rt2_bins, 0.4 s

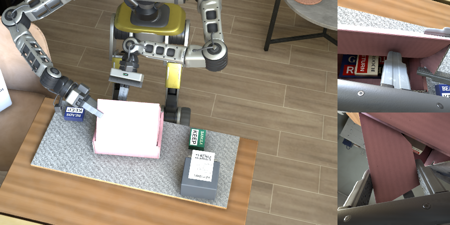R 491 -103 142, 31 87 -39, -77 -2 -64, 65. L 465 -37 158, 78 -11 -61, -14 -99 0, 0. Base. Camera 1572 206 1587, -61 -4 -79, -10 99 3

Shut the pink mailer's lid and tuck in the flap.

0 128 128 128 128 128 128 109 126 128 129 128 128 128 255 128 128 128
